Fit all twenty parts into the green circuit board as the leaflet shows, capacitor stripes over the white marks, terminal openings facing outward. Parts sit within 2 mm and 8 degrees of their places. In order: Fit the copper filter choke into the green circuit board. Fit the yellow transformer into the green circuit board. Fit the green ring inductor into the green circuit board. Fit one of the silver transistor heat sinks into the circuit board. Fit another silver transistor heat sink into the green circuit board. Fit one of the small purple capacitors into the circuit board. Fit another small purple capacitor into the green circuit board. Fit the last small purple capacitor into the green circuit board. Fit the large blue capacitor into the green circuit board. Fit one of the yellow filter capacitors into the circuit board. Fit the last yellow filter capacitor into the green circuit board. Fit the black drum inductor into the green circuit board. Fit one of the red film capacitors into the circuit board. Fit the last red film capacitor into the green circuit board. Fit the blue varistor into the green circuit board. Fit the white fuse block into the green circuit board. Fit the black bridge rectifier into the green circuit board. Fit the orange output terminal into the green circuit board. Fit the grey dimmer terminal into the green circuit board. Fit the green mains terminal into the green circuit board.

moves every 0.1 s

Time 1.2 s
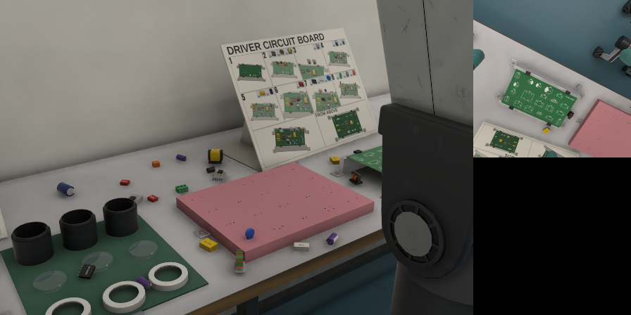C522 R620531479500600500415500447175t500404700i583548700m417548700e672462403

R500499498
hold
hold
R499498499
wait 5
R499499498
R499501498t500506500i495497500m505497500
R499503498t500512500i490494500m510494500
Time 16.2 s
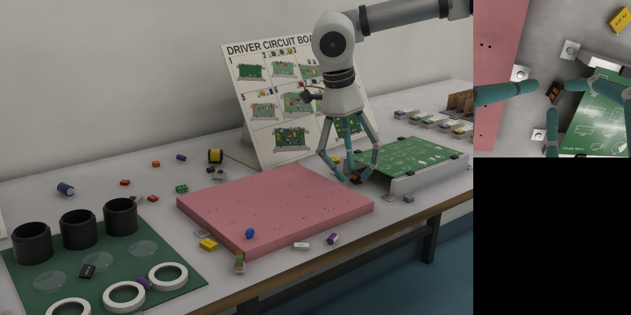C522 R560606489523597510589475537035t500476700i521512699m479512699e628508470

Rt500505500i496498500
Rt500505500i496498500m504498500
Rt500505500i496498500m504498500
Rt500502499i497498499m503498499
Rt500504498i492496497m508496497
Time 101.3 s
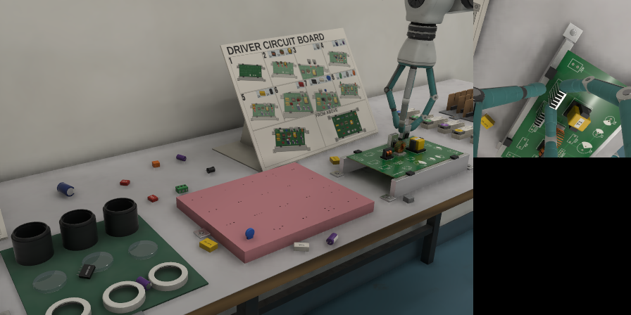C522 R597594528494600496558500419022t500485698i517508699m483507699e649505457

R499502500494500497500
R500500499
hold
hold
hold
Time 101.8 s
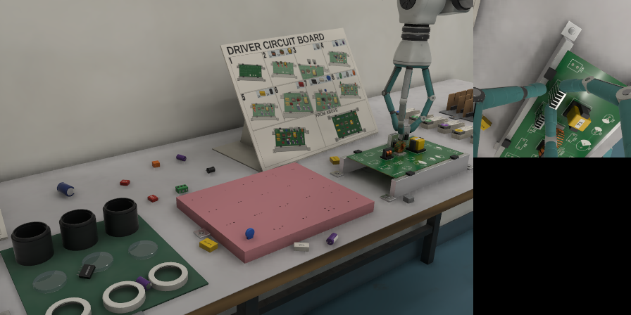C522 R597595528497599490558494419022t500485698i517507699m483507699e646505460

R500499498499501499500
R501499497499502499500
R501499498499502499500
hold
hold
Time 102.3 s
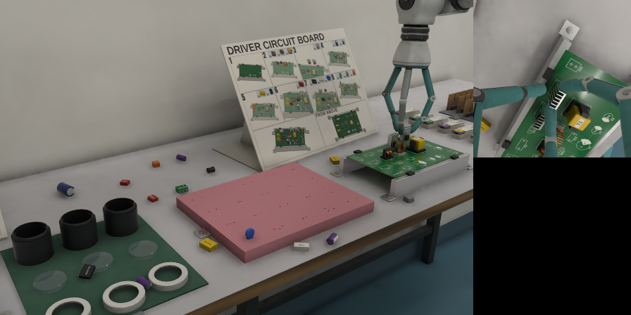C522 R597595528498599489556492418022t500485698i517507699m483507699e645505460

R500498498
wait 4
R501499498
hold
hold
R500498498
R500499498
R500502497
R500503497
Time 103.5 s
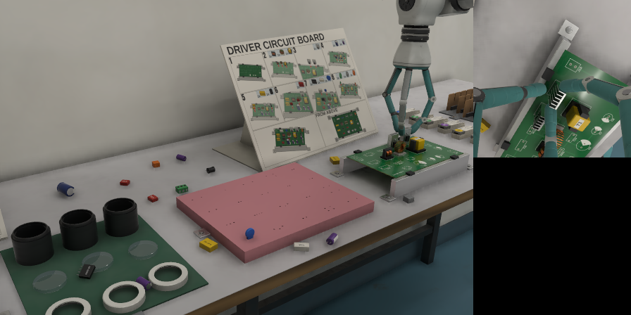C522 R597596528498599489556492418022t500485698i517507699m483507699e645505460

R500502497499500500500
hold
hold
hold
hold
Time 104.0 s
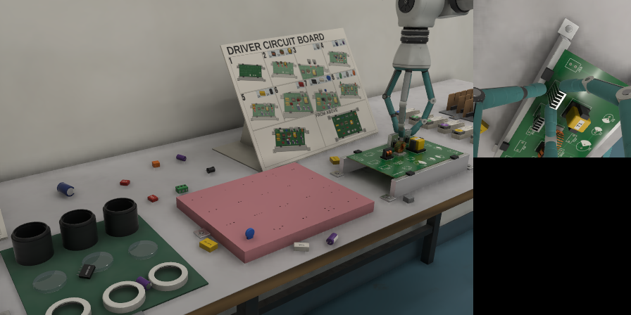C522 R597597528498599488556491418021t500485698i517507699m483507699e645505460

hold
hold
R500499499
R499499500t500499500i496500499m504500499
Rt500495501i499502500m500502500
R499498500t500493501i503504500m497504500
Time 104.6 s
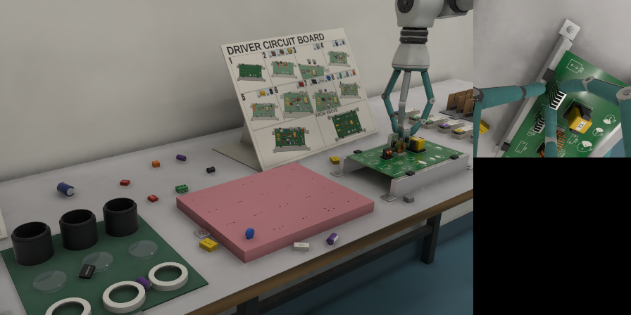C522 R597597528498599488556491418023t500484698i517508699m483508699e644505461

Rt500494501i503504501m497504501
Ri503503501
hold
Ri500500499
Ri499500500
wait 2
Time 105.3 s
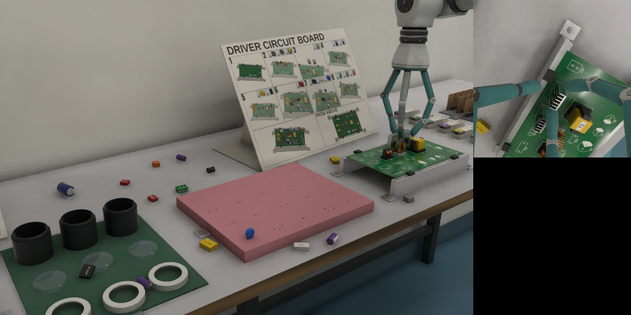C522 R597597528498599488556491418033t500478699i519512700m480512700e644505461

R500490498
R500481498
R500469497
R498463495501499500500e504502498
R493466487501497500500
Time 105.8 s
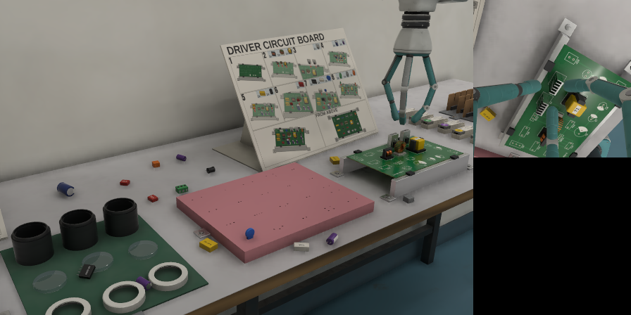C522 R596587528498599489557492418033t500478699i519512700m480512700e645505460

R488476478501494500500t500502500i497498500m503498500
R481489465501491500500t500504499i494496498m507496498
R474499454501488501500t500517494i478487491m522487491
R469506445502486501500t500502500i497498499m503498499
R466509439502484501500t500510497i487492495m513492495e512502490
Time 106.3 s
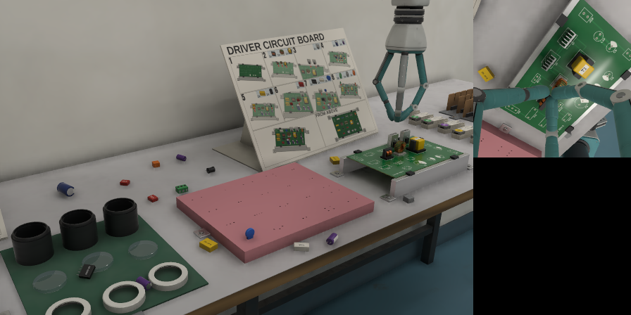C522 R586585511499600491569495428007t500487697i507504696m492504696e651504455

R465511437502483501500t500492504i511507505m489507505e508503493
R463511436501483502500e506503495
R464511436501483502500t500492503e501501499
R464511436501483501500i504502501e497501503
R464511437502482501500
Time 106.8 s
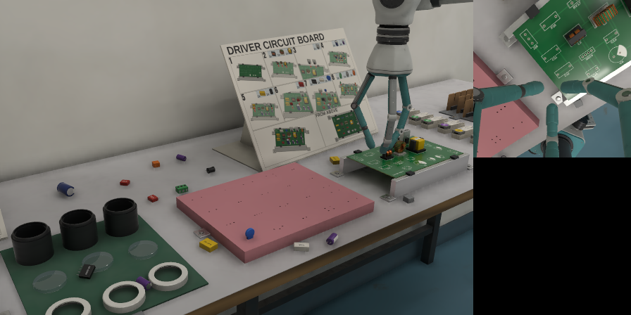C522 R571590484500600494585498448025t500481700i516509700m484510700e653505454

R464511437502483501500
R464511437502483501500
R464511438501483501500
R464511438501483501500
R464511439501483500500
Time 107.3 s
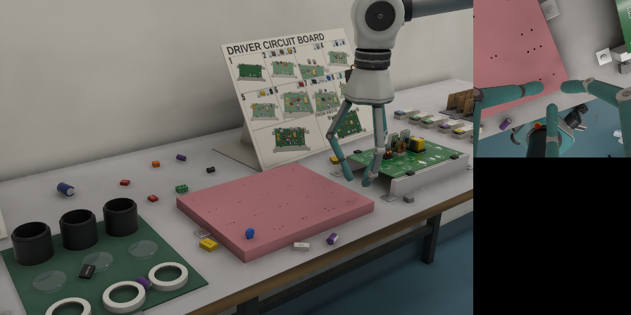C522 R557595460500600497595499469025t500481700i516509700m484510700e644505461

R465510440502483500500
R467510444502484500500
R472511452501487500500
R479513463500490500500
R487516476500493500500
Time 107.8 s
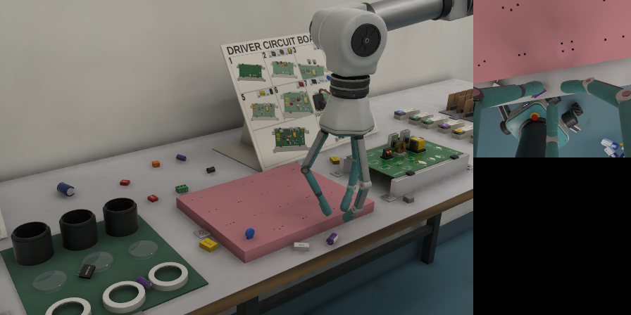C522 R543600438501600500600499491025t500481700i516509700m484510700e622508472

R494518487
R498513494
hold
R500501498
hold
hold
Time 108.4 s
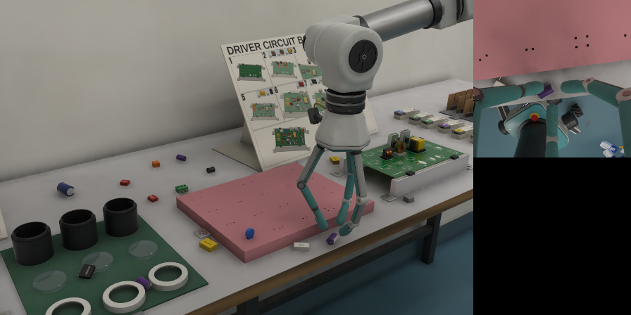C522 R541606435500600500600500494025t500481700i516509700m484510700e617510474

hold
R500504499
R500510499
R500513499e499499501
R500511499t500503500i497498500m503498500
R500506499t500505500i495497500m505497500
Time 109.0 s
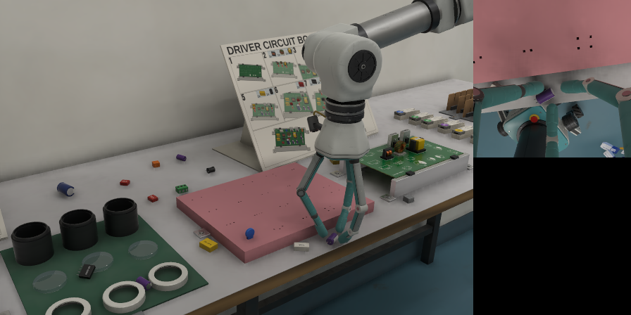C522 R541610435500600500600500494024t500482700i516509700m484509700e616510474

Rt500505500
Rt500505500i495497500m505497500
Rt500503499i497498499m503498499
hold
Rt500503499i498499499m504497498
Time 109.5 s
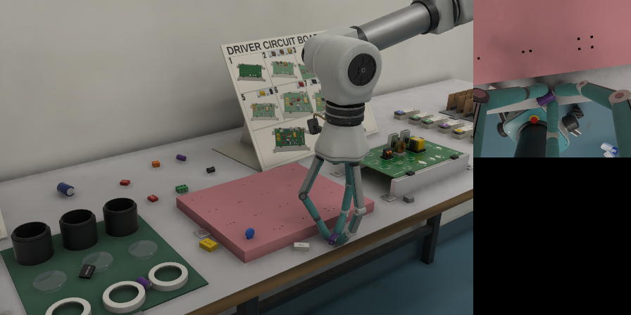C522 R541610435500600500600500494011t500487699i509505699m489507700e616510474

hold
Rm503497499
hold
hold
hold
